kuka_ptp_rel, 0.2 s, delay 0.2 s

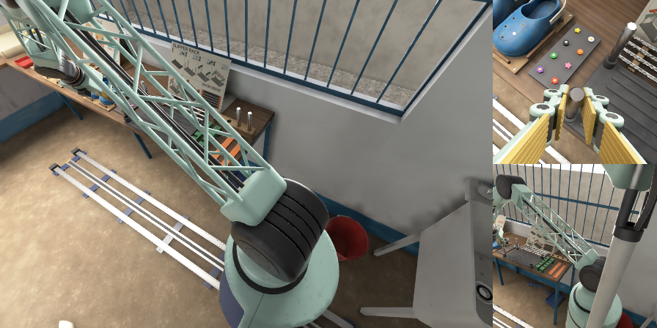R joints 8 58 77 -51 35 -87, 1050 -286 179, 27 -48 -84, -87 -49 0, 21. Torso joints 244. Base. Camera 16 147 843, 29 -50 -81, -86 -50 0

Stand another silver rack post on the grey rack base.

PTP_REL {A1 -0.02, A2 0.74, A3 -0.03, A4 -0.87, A5 -0.43, A6 1.05}
GRIP(0.0)
